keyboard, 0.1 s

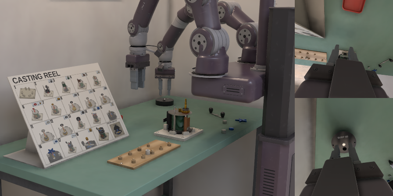R 90 440 2179, 1 100 -1, 100 -1 -9, 30. L -34 325 1746, 0 100 -1, 57 0 82, 32. Base. Camera 1348, 0 21 98, 100 -1 0

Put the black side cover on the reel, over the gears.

R> f6 w1
